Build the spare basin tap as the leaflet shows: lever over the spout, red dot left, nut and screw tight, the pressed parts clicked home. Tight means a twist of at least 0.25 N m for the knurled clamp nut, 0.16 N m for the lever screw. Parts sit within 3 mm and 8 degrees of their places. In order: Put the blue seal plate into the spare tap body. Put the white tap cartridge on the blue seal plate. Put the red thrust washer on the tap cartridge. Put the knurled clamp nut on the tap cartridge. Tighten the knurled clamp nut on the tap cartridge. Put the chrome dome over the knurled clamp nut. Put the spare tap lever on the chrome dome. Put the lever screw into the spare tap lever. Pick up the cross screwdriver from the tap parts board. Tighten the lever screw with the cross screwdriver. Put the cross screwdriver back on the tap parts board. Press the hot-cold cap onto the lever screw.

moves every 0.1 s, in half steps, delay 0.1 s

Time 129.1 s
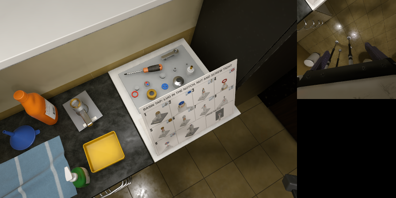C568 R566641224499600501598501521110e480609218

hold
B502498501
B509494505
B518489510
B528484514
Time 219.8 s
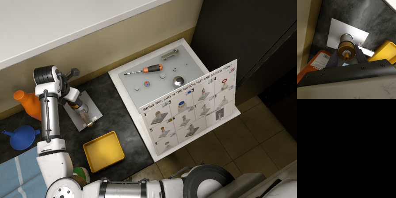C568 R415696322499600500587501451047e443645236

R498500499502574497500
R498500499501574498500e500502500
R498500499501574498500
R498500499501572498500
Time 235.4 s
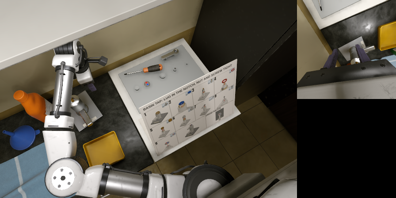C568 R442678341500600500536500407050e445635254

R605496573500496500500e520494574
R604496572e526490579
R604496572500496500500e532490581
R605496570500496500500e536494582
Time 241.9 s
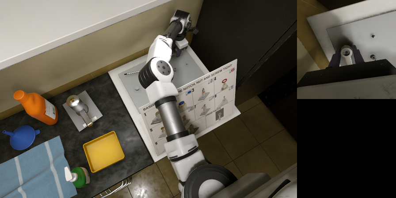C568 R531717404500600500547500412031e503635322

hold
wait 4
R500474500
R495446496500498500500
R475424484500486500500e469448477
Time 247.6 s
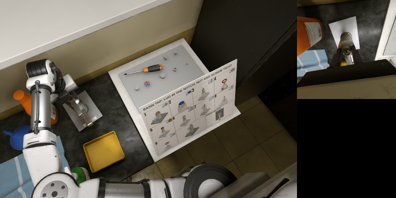C568 R414687321499600500581501559031e446623237

R501498498500500500500
hold
hold
hold
R500498500500500500500
hold
hold
hold
R500500500500500500513
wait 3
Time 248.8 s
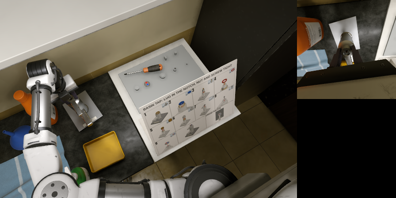C568 R414687321499600500581501559031e446623237

hold
hold
hold
hold
R501472498500500497500
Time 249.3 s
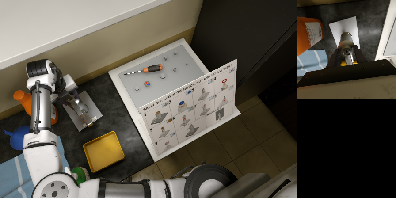C568 R414687321499600500581501559044e446623237

R507444500500498497500
R535442516501490498500e510466507
R569456534500482500500e509470514
R595480546498476499500e502494524
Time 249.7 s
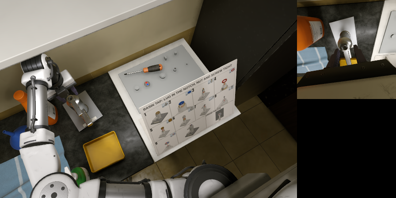C568 R419678324500600500578500563044e447618239

R606500551498474499484e500506530
R610514554500472500500e503500537
R611520555500470500500e505494546
R610526554498468499500e508494553
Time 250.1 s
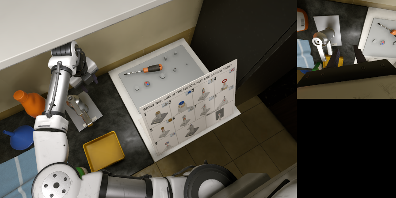C568 R442678335500600500563500577044e448617247

R610530554498468499500e509502559
R608532553500468500500e504526562
R608532553501466498500
R610530554501466498500
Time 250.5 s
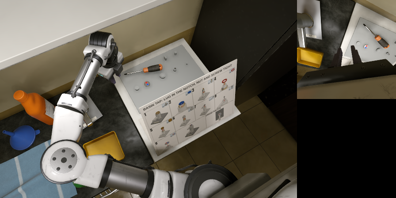C568 R466685347500600500543500590028e449621261

R610530554500466500500e526502579
R611532552500466500500e532502581
R608532553500468500500e538506583
R608530553498470499500e544508585
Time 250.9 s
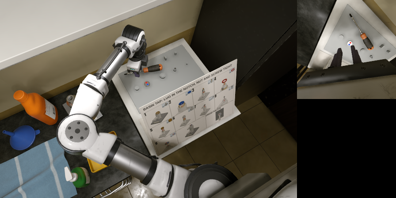C568 R490692359500600501519499598028e456622279

R610530554500470500500e550510584
R611530552500470500500e555514583
R609534551500472500500e560518580
R599538548501474498500e561520572
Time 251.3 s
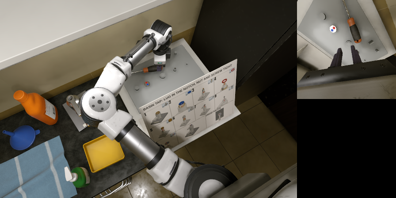C568 R513698371500600500497500600028e468625297

R586544541501478498500
R555548526500486500500
R524546511500492500500
R505528504
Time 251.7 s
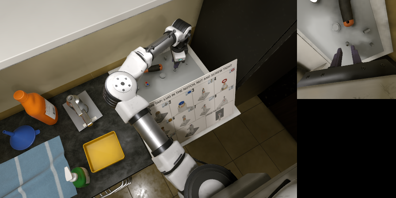C568 R528708378500600500483500599028e477631307

hold
R500500500
hold
R498502499
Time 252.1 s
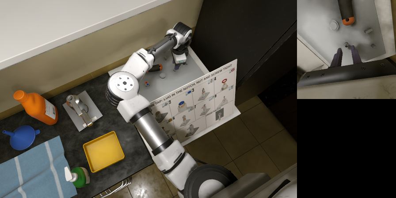C568 R529710378501600501482499598028e477631307

R500514500
R500528500499500502500
R502532501
R500528500e505508506
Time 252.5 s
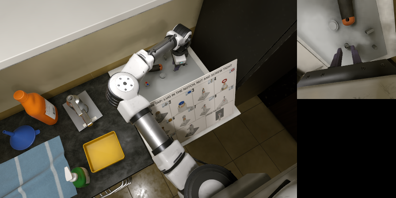C568 R529714379500600500482500598028e477634308

R500516500
hold
hold
hold
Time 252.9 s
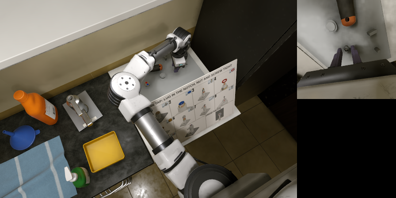C568 R529717379500600500482500598028e478634308

R500500500500500500472
hold
hold
hold
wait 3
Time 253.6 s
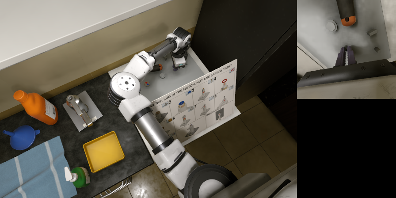C568 R529717379500600500482500598008e478634308

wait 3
R500474500
R497444498
R482416491e485454476
R460408480e473446463
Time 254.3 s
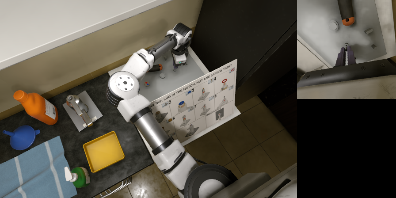C568 R527706378500600501482499598008e476629306

R428424466e453456443
R403450453e439470428
R391466449500502500500e438476419
R389470448e443478416
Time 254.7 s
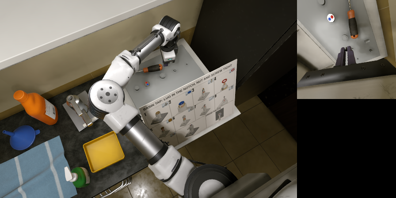C568 R508694369500600501483499598008e464621291

R390470446e450482416
R389470445e456484415
R388470447e458500416
R388470447e458520419
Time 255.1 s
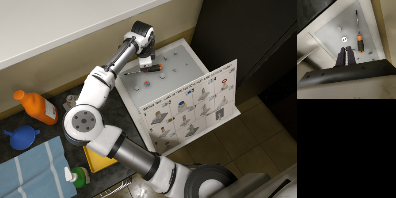C568 R485687356500600501483499599008e454618272

R389472448e466512418
R389472448500498500500e477498423
R390470446e484494428
R389470445500500500500e487496433
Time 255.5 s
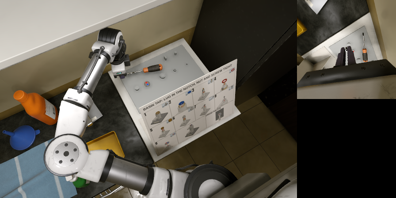C568 R461681345500600501482499598008e448620255

R389472445e491498438
R390472446e493498445
R390478446e496500452
R389484445e497502460
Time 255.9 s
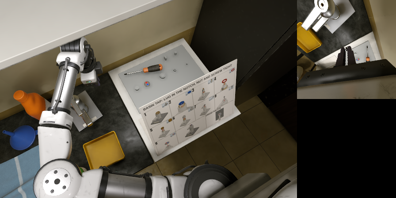C568 R437675333500600500482500598008e447619243

R392492447e497508468
R400500453e495512479
R426514465e496514485
R458522479
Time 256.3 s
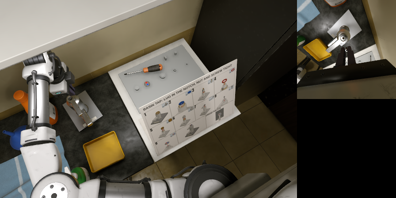C568 R416675322500600500482500598008e446622238

R483516492
hold
R500500500
hold
hold
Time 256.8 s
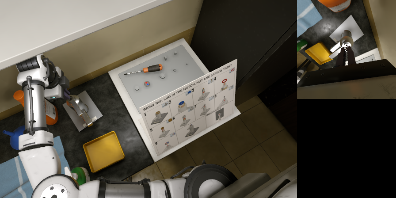C568 R414677321500600500482500598008e446623237

R500504500
R499508502
R500512503501500498500
R500512503
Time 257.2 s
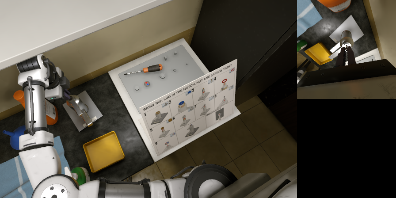C568 R414678322500600500482500598008e445624237

R500510500
R500510500
R500510500
R500512500
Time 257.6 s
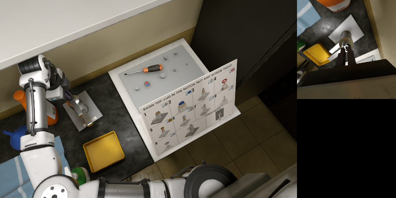C568 R414680322500600500482500598008e445625237

R500512500
R500510500
R500510500
R500510500
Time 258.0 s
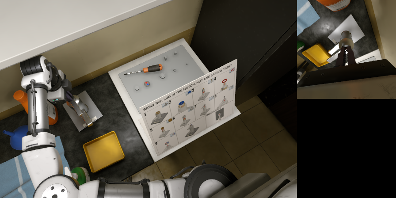C568 R414683322500600500482500598008e445627237

R500500500
hold
hold
hold
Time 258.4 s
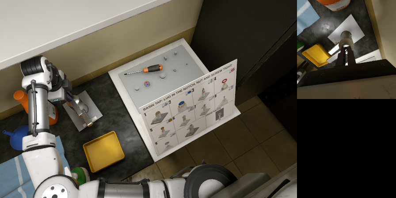C568 R414683322500600500482500598008e445627237

hold
hold
R500500500500500500512
hold
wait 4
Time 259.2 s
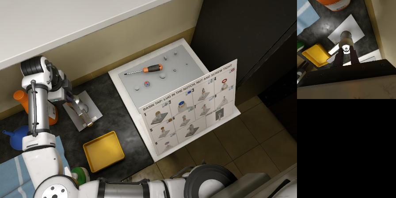C568 R414683322500600500482500598020e445627237

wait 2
R506476505500500500529
R520458513
R553464532
R587486554e505482534
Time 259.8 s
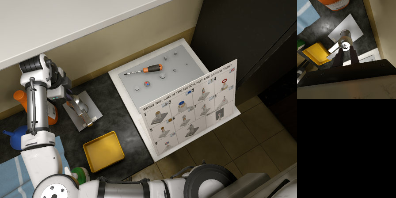C568 R417677324500600501482500598033e445624239

R603504566e505486546
R606514566e505494554
R607524564498500499500e506502556
R606530566e508506563
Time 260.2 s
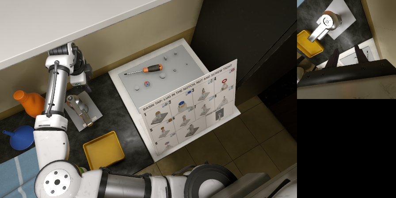C568 R439678338500600500482500598049e447622250

R604534567500500500500e510510570
R603534566499500504500e515508574
R601534565498500513500e525498583
R598534563495500524500e539490596
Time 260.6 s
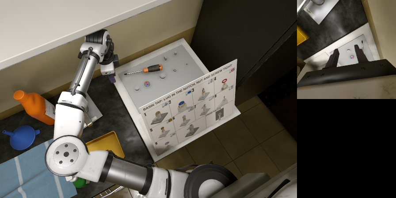C568 R461686352498600499482500598049e450623266

R598534563495500531500e552488608
R597534564495502534500e565488613
R595534563494502535500
R595534560494500535500
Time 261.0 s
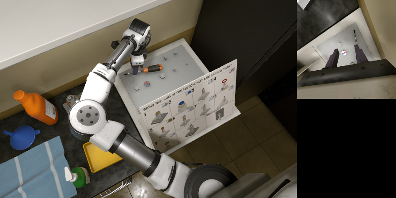C568 R482693366475597495483500599049e464622291

R590540557495500534500
R577546550495500531500e595528593
R549550531496500522500e569526561
R520546513499500512500
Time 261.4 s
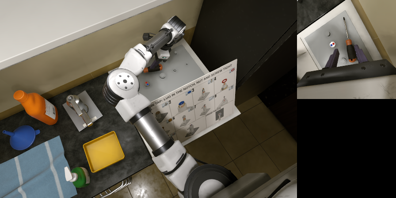C568 R500702378453588491483501598049e483627311

R503528502
hold
hold
hold
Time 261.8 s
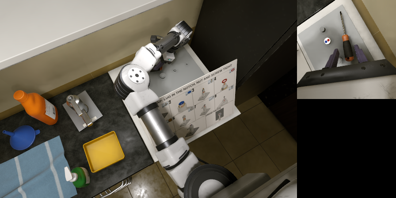C568 R501707379451586491482500598049e484629312

R494526501
R492552501500502500500
R494560501
R498552499e502522504
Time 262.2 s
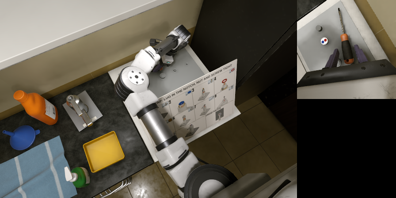C568 R500715379451586491483500599049e484634313

R501530498
hold
R500502500
hold
R500502500500500500460
R500502500500500500460
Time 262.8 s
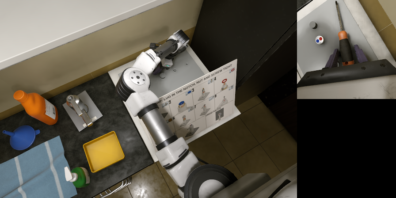C568 R500719379450586492483500599049e484636313

R500502500500500500460
hold
R498502499498500499460
R500502497498500499467
hold
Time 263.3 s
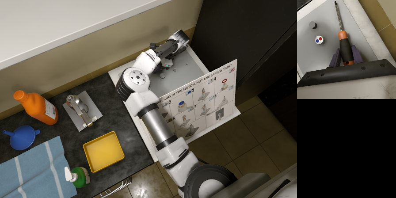C568 R500719379451587492484500599033e484636313

hold
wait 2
R498476499501500488508
R497446500505500474500
R502412504508498456500e441466449
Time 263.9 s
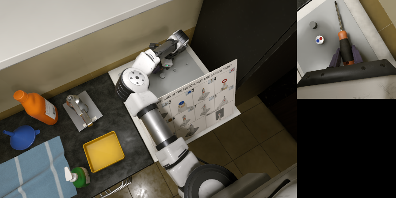C568 R500716379456589493484500599033e480633310

R516392505510496443500e437470441
R542384511512494434500e447484448
R570388517512492430500e460502460
R590404519515488429500e467524471
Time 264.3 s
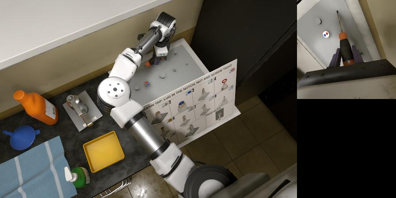C568 R506694381497600500481500598033e469630299

R594418517516486428500e467542473
R582438511519486427508e459566465
R558456503521488428500e453586453
R513478492520490430500e448610432
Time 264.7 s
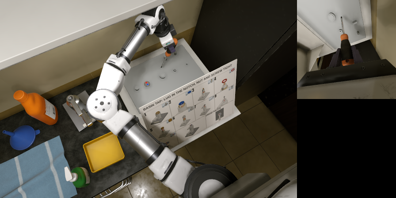C568 R525678384547587515471499596032e460642292

R472494484520490435500e454626421
R457506483518494449500e471614429
R461516486512498464500e489586452
R478520493506500482500
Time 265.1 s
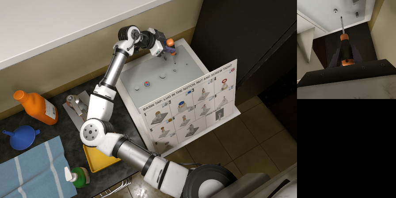C568 R521677380577557528466499594032e454665277

R494522498
R501518498
R500514500
R500508500
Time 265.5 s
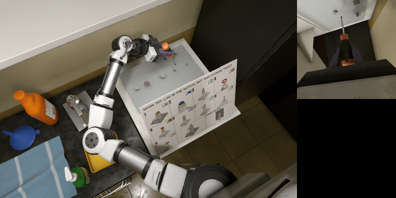C568 R519682380580553529466500594032e454669276

hold
hold
hold
R508498506498500506500
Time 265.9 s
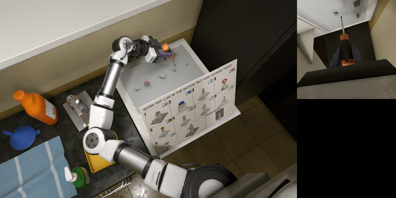C568 R519682380580553529466500594032e454669276

R516498512496500512500
R520500513494500515500
R519504511495500514500
R511508508496500509500
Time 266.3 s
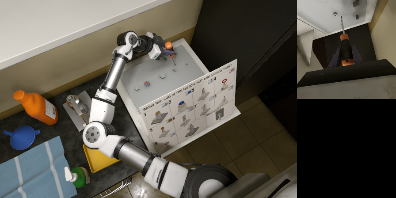C568 R523683382574562527466500594032e455663281

R505508504
hold
hold
R500500500
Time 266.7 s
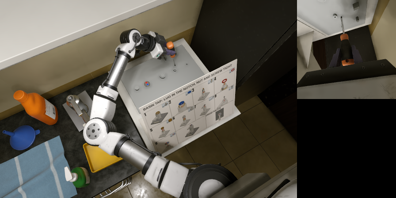C568 R523684383573563526466500594032e456662282

hold
hold
R500504500
R500510500
R500500500
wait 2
